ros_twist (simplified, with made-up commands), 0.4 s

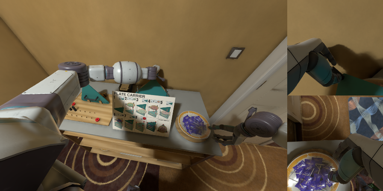R 523 -287 112, 27 65 -71, -26 -66 -70, 48, tips 21 24 153, 30 92 155, 6 93 155. L 878 221 187, 42 18 -89, -90 -1 -43, 17, tips 21 -32 153, 23 -85 155, 9 -54 93. Base. Head 22 46. Camera 119 30 708, 65 26 -72, 37 -93 0

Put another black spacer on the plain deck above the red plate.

right_twist: {linear: {x: 0.000, y: 0.000, z: 0.000}, angular: {x: 0.00, y: 0.00, z: 0.00}}
right_gripper: {position: 0.048}
right_thumb: {thumb_x: 0.000, thumb_y: 0.000, thumb_z: 0.000}
right_index: {index_x: 0.000, index_y: 0.000, index_z: 0.000}
right_middle: {middle_x: 0.000, middle_y: 0.000, middle_z: 0.000}
left_twist: {linear: {x: -0.001, y: 0.006, z: -0.007}, angular: {x: -0.01, y: -0.01, z: 0.00}}
left_gripper: {position: 0.018}
left_thumb: {thumb_x: 0.000, thumb_y: 0.000, thumb_z: 0.000}
left_index: {index_x: 0.000, index_y: 0.000, index_z: 0.000}
left_middle: {middle_x: -0.002, middle_y: 0.000, middle_z: -0.001}
cmd_vel: {linear: {x: 0.000, y: 0.000}, angular: {z: 0.000}}
head: {pan: 0.00, tilt: 0.00}
